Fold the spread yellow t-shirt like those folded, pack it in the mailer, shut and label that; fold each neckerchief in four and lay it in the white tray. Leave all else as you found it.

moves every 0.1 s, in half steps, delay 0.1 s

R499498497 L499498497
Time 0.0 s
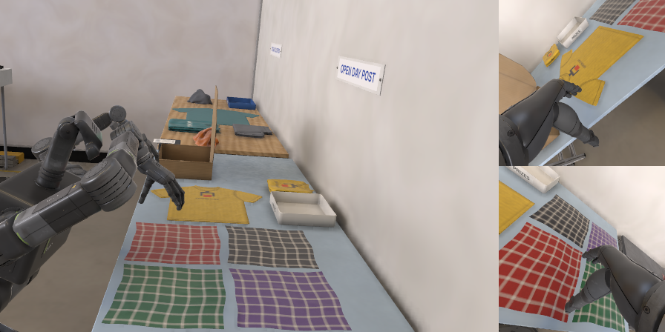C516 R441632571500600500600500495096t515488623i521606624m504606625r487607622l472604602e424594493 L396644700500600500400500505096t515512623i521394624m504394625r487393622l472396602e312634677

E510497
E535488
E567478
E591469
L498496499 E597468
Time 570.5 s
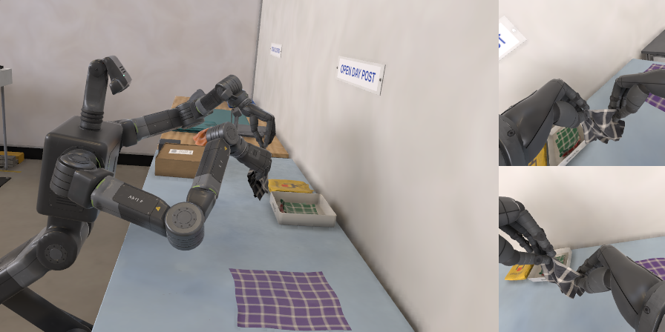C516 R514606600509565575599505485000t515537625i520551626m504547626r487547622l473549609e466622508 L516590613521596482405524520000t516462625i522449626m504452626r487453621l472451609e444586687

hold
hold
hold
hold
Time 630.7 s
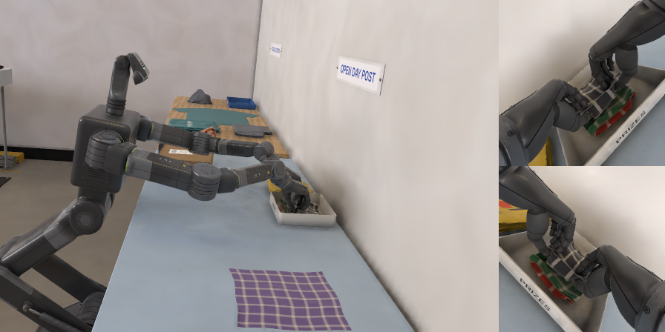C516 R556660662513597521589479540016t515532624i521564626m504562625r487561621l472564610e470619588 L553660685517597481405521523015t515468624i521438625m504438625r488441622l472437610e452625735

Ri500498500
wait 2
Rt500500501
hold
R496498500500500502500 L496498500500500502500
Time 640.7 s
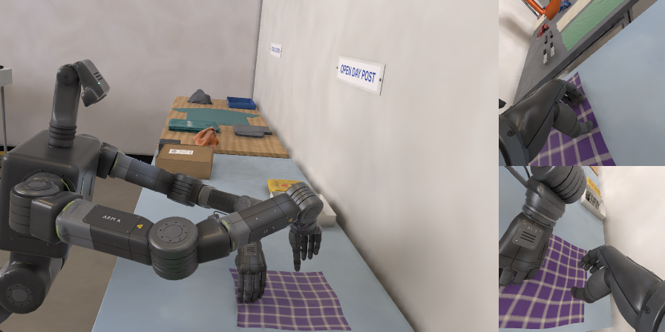C516 R540640512510599498520500598045t515517625i521577626m504577625r487577621l472579610e468608452 L506669516500600500490500600045t515484624i521424626m504424625r488423622l472421610e455630596

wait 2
Lt500495500i500506499m500505500r500505500l500503500
hold
Li500506500m500505500r500505500l500503500
L498502504t500496500i500504500m500505500r500505500l500504500
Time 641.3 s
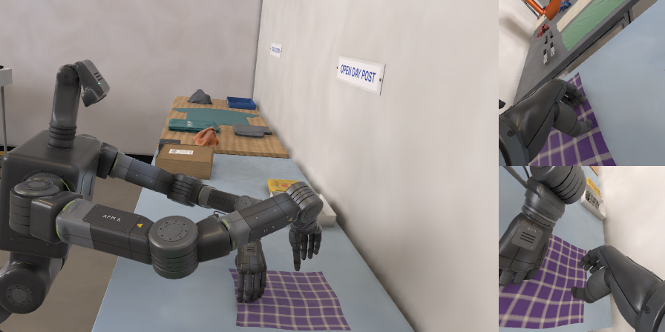C516 R540640512510599498520500598045t515517625i521577626m504577625r487577621l472579610e468608452 L506669515500600500490500600038t515480624i521428625m504427625r488427622l472423610e455630596

Li500504500m500505500r500505500
Lt500497500i500505500m500505500r500505500l501504500
Lt500496500i500505500m500505500r500505500l501505500
Li500505500m500505500r500505500
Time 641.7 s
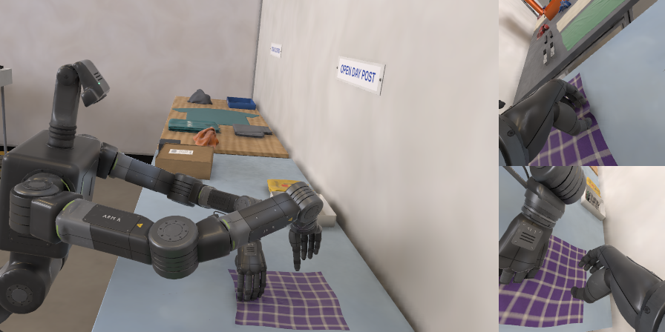C516 R540640512510599498520500598045t515517625i521577626m504577625r487577621l472579610e468608452 L506669515500600500490500600029t515477624i521433625m504433625r488433622l472427610e455630596

Lt500496500i500505500m500505500r500505500l500505500
Lt500496500i500505500m500505500r500505500l500505500
Lt500496500i500505500m500505500r500505500l500505500
Lt500495500i500505500m500505500r500505500l500506500
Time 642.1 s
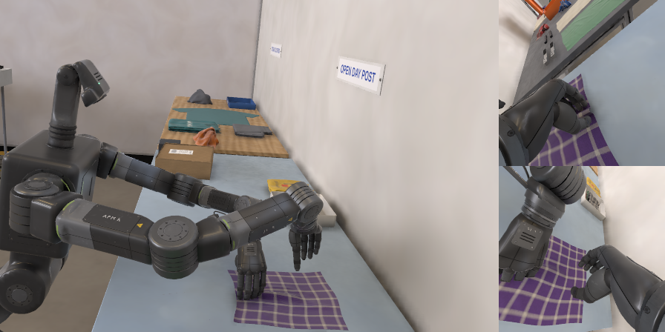C516 R540640512510599498520500598045t515517625i521577626m504577625r487577621l472579610e468608452 L506669516500600500490500600019t515473624i521439625m504439625r488439622l473434610e455630596

Lt500495500i500505500m500505500r500505500l500506500
Lt500495500i500505500m500505500r500505500l500506499
Lt500494500i500505500m500505500r500505500l500506499
Lt500494500i500505500m500505500r500505500l500506500
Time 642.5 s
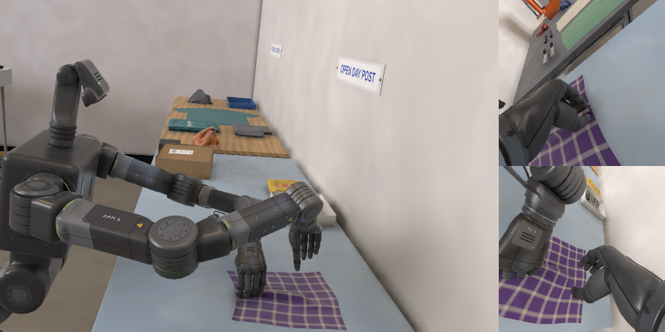C516 R540640512510599498520500598045t515517625i521577626m504577625r487577621l472579610e468608452 L506669516500600500490500600008t515469625i521446625m504446625r488446622l473441609e455630596

Lt500493500i500505499m500505500r500506500
Lt500492499i500506498m500506499l500505500
Lt501492498i500504499m500502499l500505500
Lt501488496i499505498m500502498
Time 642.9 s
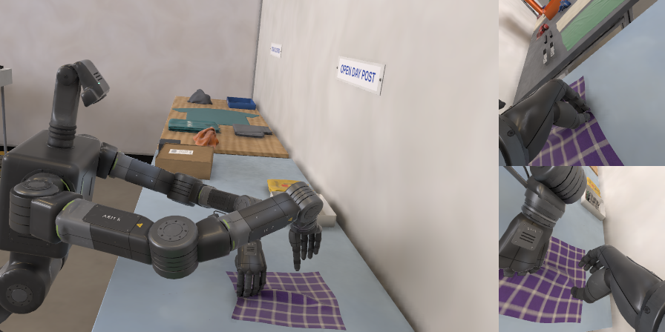C516 R540640512510599498520500598045t515517625i521577626m504577625r487577621l472579610e468608452 L506669516500600500490500600000t514466626i521451625m504451626r487452622l472448609e455630596

Lt501487496i499506498m500503498
Lm500503499
hold
hold
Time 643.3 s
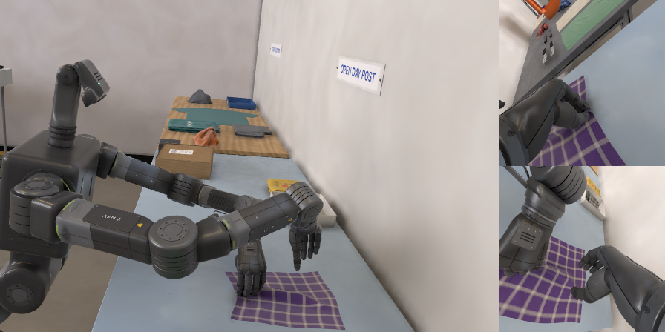C516 R540640512510599498520500598045t515517625i521577626m504577625r487577621l472579610e468608452 L506669516500600500490500600000t514465625i521451625m504450625r487453622l472451609e455630596

hold
R498500502500498500500 L488496501t502486495i499507497m500503498e499496508
R496502504500496502500 L476490500t502481494i499509497m500505498e498496516
R491506505500494504500 L462486500i499510496e496500524
R487508509500492504500 L452488499t503481494i498510496e493506527
